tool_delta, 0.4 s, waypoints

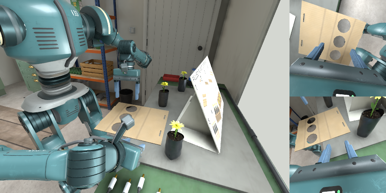R -25 340 312, 35 58 74, 91 0 -42, 44. L -75 286 548, -1 98 -21, -97 4 23, 84. Base. Camera 415, 1 46 89, 100 -3 0

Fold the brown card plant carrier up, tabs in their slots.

R498501502499500500500 L495566555495476508500 B500500500
